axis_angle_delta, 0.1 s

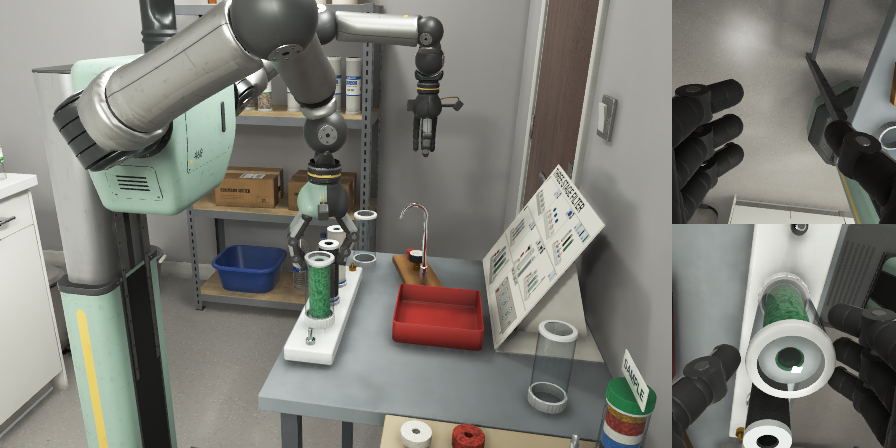R 367 -60 1020, -3 -1 -100, -96 -28 3, 58, tips 0 -37 145, 23 35 147, 0 38 147, -23 36 146. L 523 548 1103, 1 -1 -100, 11 -99 1, 52, tips 0 36 145, 23 -33 147, 0 -34 146, -23 -34 146. Base. Camera 572 -973 1429, -18 92 -34, 98 19 0

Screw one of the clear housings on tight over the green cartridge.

right position: 0.0 0.0 0.0; gripper: 3.7; thumb: 0.0 1.1 0.0; index: 0.0 -1.0 0.0; middle: 0.0 0.1 0.0; ring: 0.0 -1.1 0.0
left position: 0.0 0.0 0.0; gripper: 5.2; thumb: 0.0 0.1 0.0; index: 0.0 0.0 0.0; middle: 0.0 0.0 0.0; ring: 0.0 0.0 0.0
base: 0.0 0.0 0.0
